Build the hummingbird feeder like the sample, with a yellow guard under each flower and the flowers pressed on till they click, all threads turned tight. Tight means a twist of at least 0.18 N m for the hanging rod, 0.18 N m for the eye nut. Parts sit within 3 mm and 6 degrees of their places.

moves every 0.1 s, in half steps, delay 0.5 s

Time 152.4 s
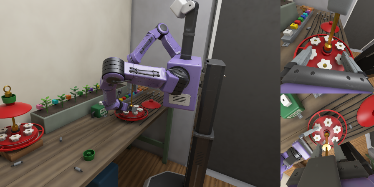C520 R490603539499600500565500576040e535505596 L487630534547545576585499448094e473545435

R499500498500370500500e478560533
R499500498500370500500
R500502500502370499500e479560524
R498502501502370499500
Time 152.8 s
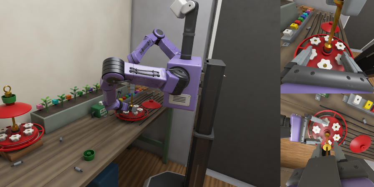C520 R490603539499600500491500600040e530515605 L487630534547545576585499448094e473545435

R498502501500370500500e484558518
R497500500500370500500
R498500501500370500500e487558515
R498500501500368500500
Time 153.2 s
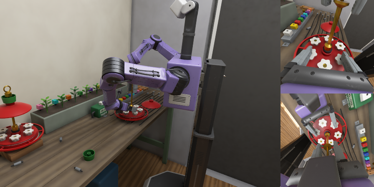C520 R490603539500600499423500564040e527525611 L487630534547545576585499448094e473545435

R498502501500368500500e487558510
R500502500500370500500
R498502501500370500500e490554503
R497500500500370500500
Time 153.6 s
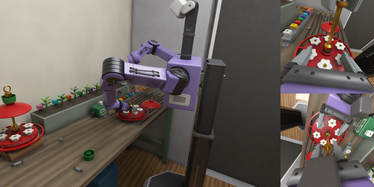C520 R490603539500600500401500490040e524535615 L487630534547545576585499448094e473545435

R497500500500370500500e492558503
R497500500500370500500
R500502500500370500500e493558498
R498502501500370500500
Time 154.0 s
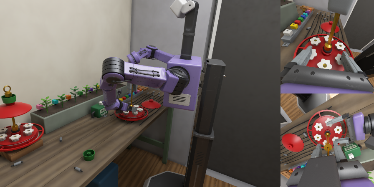C520 R490603539501600500438500422040e522544617 L487630534547545576585499448094e473545435

R500502500500368500500e495560494
R498502501500368500500
R500502500500370500500
R498500501500378500500e499550488
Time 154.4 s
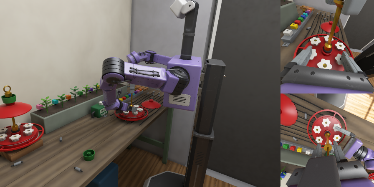C520 R490603539501600500512500401040e520554617 L487630534547545576585499448094e473545435

R497500500500414500500
R497500500500456500500
hold
hold
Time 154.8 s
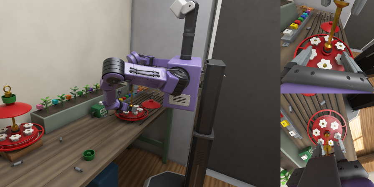C520 R490603539500600500579500439040e519564616 L487630534547545576585499448094e473545435

hold
hold
R498502501
hold
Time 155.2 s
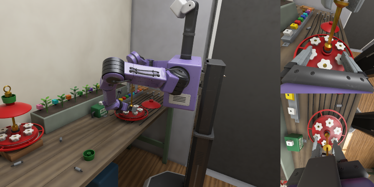C520 R490603539500600500599500483040e519570614 L487630534547545576585499448094e473545435

hold
R498502501500500500478
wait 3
R498500501500524500500
R500500500500566500492
R500500500500608500500e501454512
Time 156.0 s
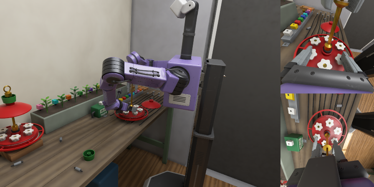C520 R490603539500600500598500483035e519570614 L487630534547545576585499448094e473545435

R498500501500628500500
R498500501500634500500e502446509
R498500501500634500500
R498500501500634500500e505448506
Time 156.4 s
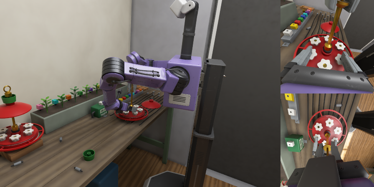C520 R490603539500600500597500476025e519570614 L487630534547545576585499448094e473545435

R497500502499634498500
R497500502499634498500e506446498
R497500502500634497500
R497500502502634499500e509444498
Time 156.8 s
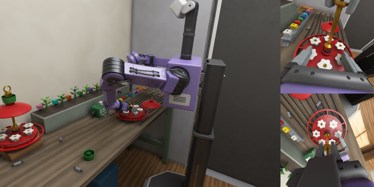C520 R490603539500600500554500416025e520561616 L487630534547545576585499448094e473545435

R498500504502636499500
R497500505502636499500e511446494
R497500505502634499500
R499500506502634499500e511446489
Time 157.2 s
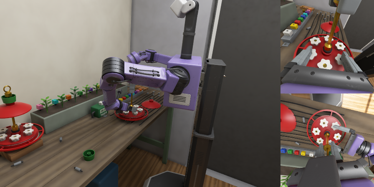C520 R490603539500600500476500403025e521552617 L487630534547545576585499448094e473545435

R499500506502634499500
R499500506502634499500e514442482
R499500506502634499500
R501500507500634497500e516444475
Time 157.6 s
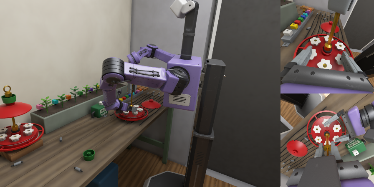C520 R490603538500600499413500451025e522542616 L487630534547545576585499448094e473545435

R502500506500634497500e517444474
R502500506500634497500
R502500506500634497500e520442467
R504500505500634497500
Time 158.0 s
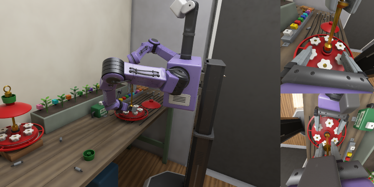C520 R490603538499600499405500530025e524532614 L487630534547545576585499448094e473545435

R504500505500634497500e522444460
R502500503500634497500
R502500503500634497500e526448449
R502500503502634499500e528448445
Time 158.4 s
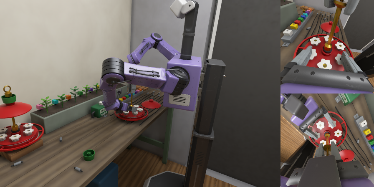C520 R490603538499600499456500590025e528522610 L487630534547545576585499448094e473545435

R502500503502634499500
R501500502502634499500e531450435
R501500502502634499500
R501498502502634499500e532460427
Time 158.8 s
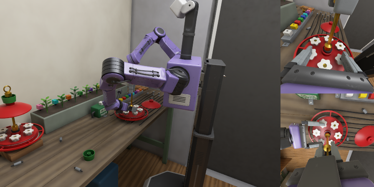C520 R490603539499600499535501594025e531512603 L487630534547545576585499448094e473545435

R501500502502634499500
R503500500500634497500e543464400
R501500502502634499500e554466371
R500500500500610500500e552478372
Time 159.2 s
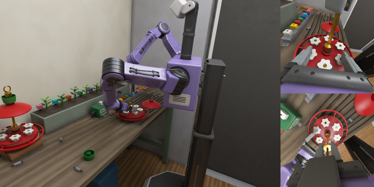C520 R490603539499600500592501538025e536503593 L487630534547545576585499448094e473545435

R498500501501566502500
R498500501501526502500
hold
hold
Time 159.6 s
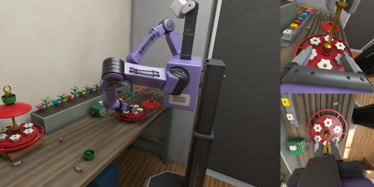C520 R490603539500600500591500459025e542496579 L487630534547545576585499448094e473545435

hold
R497500502503500500515
hold
R498500501
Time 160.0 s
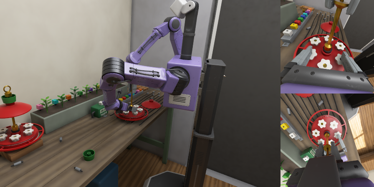C520 R490603539501600499568499427025e549494564 L487630534547545576585499448094e473545435

hold
R500500500500474500500
R498500501500430500500
R498500501500390500500
R498500501500370500500
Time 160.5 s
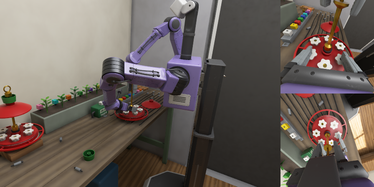C520 R490603539501600500568500427040e549494563 L487630534547545576585499448094e473545435

R497500500500364500500e469514578
R497500500500364500500
R497502500500364500500
R498502501500366500500e467532577
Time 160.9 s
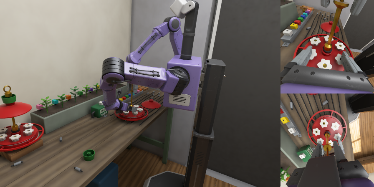C520 R490603539500600501583500445040e548494565 L487630534547545576585499448094e473545435

R500502500500364500500
R498500501500364500500
R498500501500364500500e466546570
R497500500502364499500
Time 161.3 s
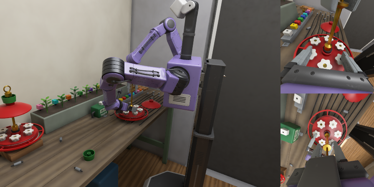C520 R490603539500600500597500523040e543496577 L487630534547545576585499448094e473545435

R499500498502364499500e467556562
R497502500500364500500
R498502501500366500500e472560552
R498502501500366500500
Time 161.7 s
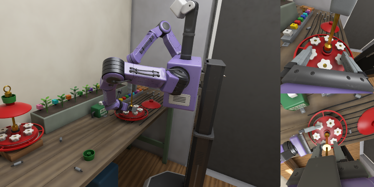C520 R490603539499600500548500587040e538502590 L487630534547546576585499448094e473545435

R500500500502364499500e474560541
R500500500502364499500
R499500498500364500500e478562533
R497502500500364500500
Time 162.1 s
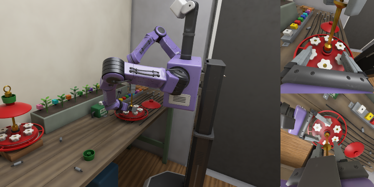C520 R490603539499600500468500595040e532511601 L487630534547545576585499448094e473545435

R498502501500364500500e481560525
R498502501500364500500
R498500501500364500500e485560520
R500500500500364500500
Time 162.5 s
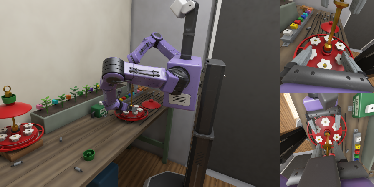C520 R490603539500600500409500541040e528521609 L487630534547545576585499448094e473545435

R498500501500364500500e487558513
R497502500500364500500
R497502500500364500500e488560507
R497502500500364500500
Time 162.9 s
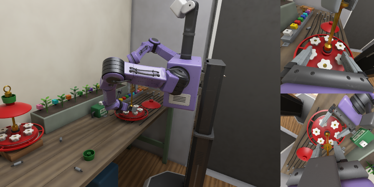C520 R490603539500600500408500461040e525531614 L487630534547545576585499448094e473545435

R500502500500364500500e491560505
R498500501500364500500
R498500501500388500500e494550502
R498500501500432500500
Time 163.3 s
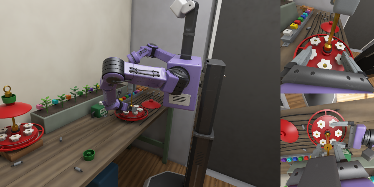C520 R490603539500600500467500406040e522541616 L487630534547545576585499448094e473545435

hold
hold
hold
R497502500500502500478
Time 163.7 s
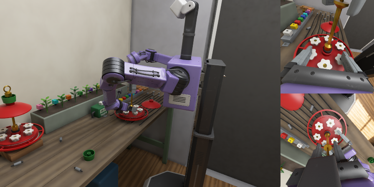C520 R490603539500600500547500412040e521551617 L487630534547545576585499448094e473545435

hold
hold
hold
R497500502500508500492
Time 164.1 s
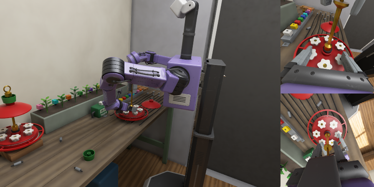C520 R490603539500600500563500423040e520555617 L487630534547545576585499448094e473545435

R497500502500546500500
R498500501500590500500e504464499
R497500502500622500500
R497500502500634500500
R497500502500638500500e511440494
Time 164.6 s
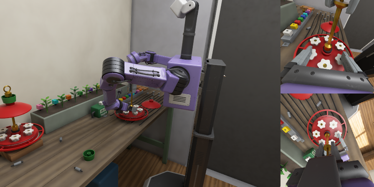C520 R490603539500600500563500422025e520555617 L487630534547546576585499448094e473545435

R497500502502640499500
R497500502502640499500e510446490
R497500505502638499500
R497500505502638499500e512444486
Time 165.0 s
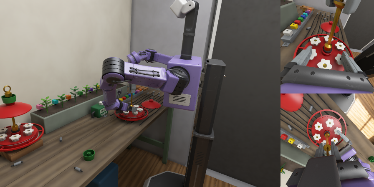C520 R490603539500600500526500403025e521550617 L487630534547545576585499448094e473545435

R497500505502638499500
R498500507502638499500e517440479
R499500506502638499500
R499500506502638499500e519442472
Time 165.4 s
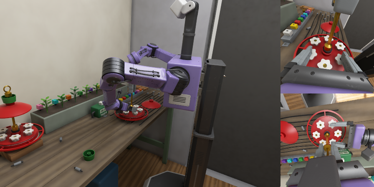C520 R490603538500600499446499416025e523540616 L487630534547545576585499448094e473545435

R501500507500638497500
R501500507500638497500e520442467 L500512500
R502500506500638497500
R502500506500638497500e524442456
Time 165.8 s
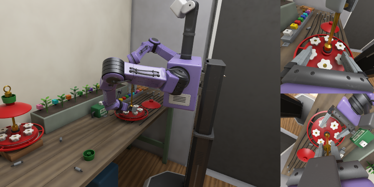C520 R490603538500600499402499482025e525530613 L487630534547545576585499448094e473545435

R502500506500638497500
R504500505500638497500e528446448
R504500505500638497500
R502500503500638497500e530448438
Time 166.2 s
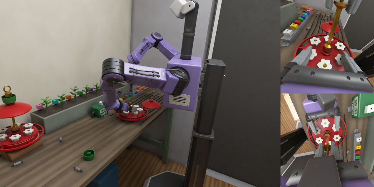C520 R490603538499600499420500561025e529520608 L487630534547545576585499448094e473545435

R502500503502638499500e531450432
R504500502502638499500
R504500502502638499500e533460426
R503500500502638499500
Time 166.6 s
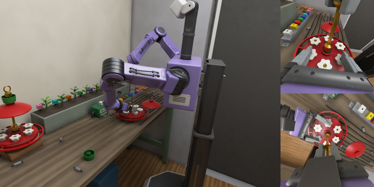C520 R489603539499600499491501600025e533509600 L487630534547545576585499448094e473545435

R503500500502640499500
R501500502502640499500e532476421
R500500500500640500500
R500500500500640500500
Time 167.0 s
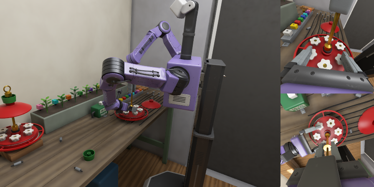C520 R490603539499600499567501574025e538501589 L487630534547545576585499448094e473545435

R498500501500632500500
R498500501500594500500
hold
hold
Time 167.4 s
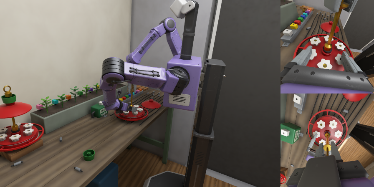C520 R490603539500600500600500501025e544495575 L487630534547545576585499448094e473545435

hold
R498500501500502500500
hold
R498500501500502500515
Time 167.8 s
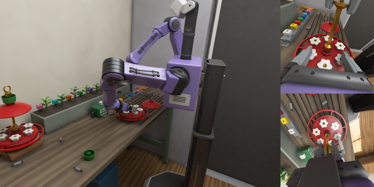C520 R490603539500600501573500432026e549494563 L487630534547545576585499448094e473545435

hold
hold
hold
R498502501500492500500 L500508497
R498502501500454500500 L494486489
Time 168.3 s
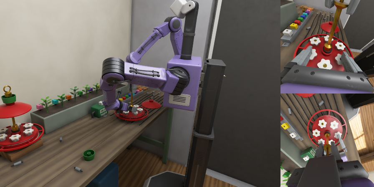C520 R490603539500600500569500427025e549494562 L487630534547545576585499448094e473545435

R498494501500416500500e484500551 L489464476498500504474
R499462498500410500500 L478458449492506509500
R500424497500428500500 L473466424484514512500
R502398499500448500500 L467484399476520519500
R505396506500456500507 L463492384472524519500
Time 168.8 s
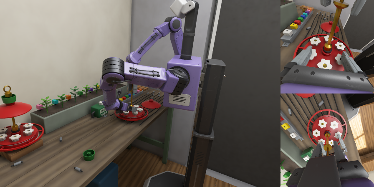C520 R490603539500600501569500428040e549494562 L487630534547545576585499448094e473545435

R519422531496462501500e546490571 L456498377470528523500
R539458559493466501500e551496597 L454502373470528523500
R558496587489466499500e546514639 L454504373470528526500
R567522602486464498500e541540669 L455506375471528528500
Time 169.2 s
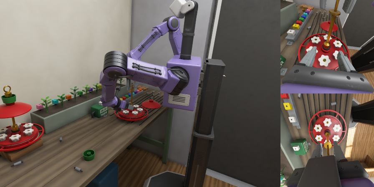C520 R490598539500600500594500466040e549493571 L484624526547550572584500445068e477536431

R572544604486462498500e534572689 L455508375472530529500
R570558602486462498500e536600685 L452510375474530528500
R565568596486462496500e539620670 L450512371475528530500
R564574592486462496500e549634647 L450514371478528530500
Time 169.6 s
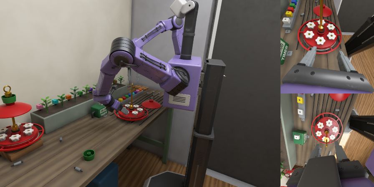C520 R492583543499600498600501491047e558490583 L477623506549567556575501433068e483524430

R564582587486462496500e558648625 L450514371479528532500
R562586586488462494500e569648601 L450516374479528532500
R561592584487460493500e570646572 L450518374480528533500
R557596580488460491500e572646553 L448520376482528535500
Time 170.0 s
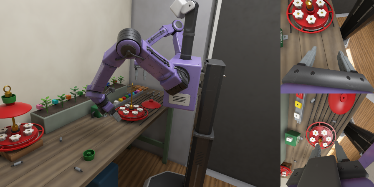C520 R504588561501599489599501513047e565501614 L469625484544583536562501422068e489517430

R555604574488460491500e567648534 L448524376483528536500
R553604568490462490500e559630517 L449526380484528535500
R544594557493464491500e538586506 L457526399488526533500
R535574541493470491500 L465522423489522529500
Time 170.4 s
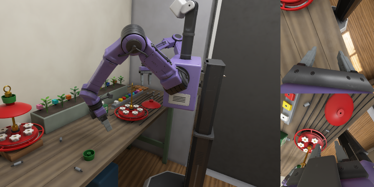C520 R515602576506598481593501536047e575526637 L460627462532593519549501413068e493513428

R519544524497480492500 L478516456493514521500
R509520511 L488508479496508511500
hold
hold
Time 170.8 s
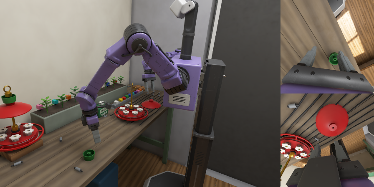C520 R525619590515596475582502557047e588552645 L451631441513599506534501406068e496513423

hold
hold
hold
hold
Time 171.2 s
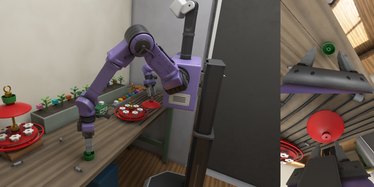C520 R529628595523594475573500568047e590556645 L446634431500600501524501403068e497513421

R502500499
hold
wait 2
R499532498
R496562498
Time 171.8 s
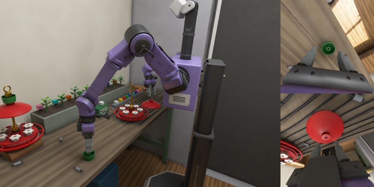C520 R529629595523594475573500568047e589556645 L446634430500600500523500403068e497513421

R497570500
R497550500
R497526500
R500512500500500503460
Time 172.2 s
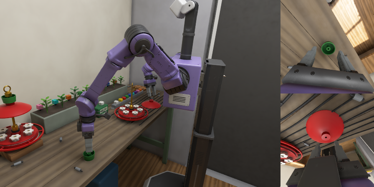C520 R530629595523594475573500568047e590556645 L446634430500600500523500403068e497513421

R500504500500500503460
R500500500500502500460
R500500500500502500490
R500500500500502500490
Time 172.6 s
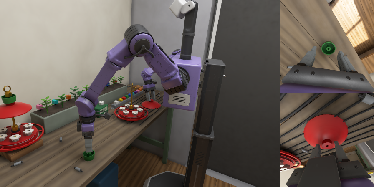C520 R529639595524594475573500568047e583551645 L446634430500600500523500403068e497513421

R500500500500500500490
hold
hold
hold
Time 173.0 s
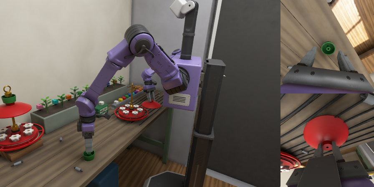C520 R529640595523594475573500568032e582551645 L446634430500600500523500403068e497513421

hold
R501462502
R499424498500498500500
R493400488e532506498
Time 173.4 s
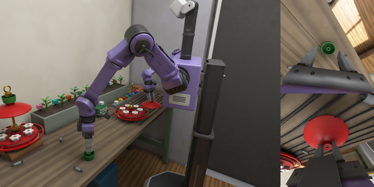C520 R529640595523594475574500568032e582551645 L446634430500600500523500403068e497513421

R487400477
R477402464
R469398458
R466396453
R466396450e458416479
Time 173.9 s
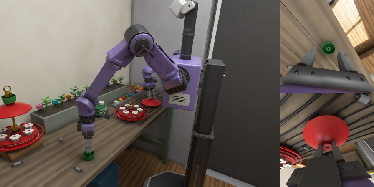C520 R529632595523594475573500568032e586553645 L446634430500600500523500403068e497513421

R465396449e456422473
R464398447
R461400447
R460402445
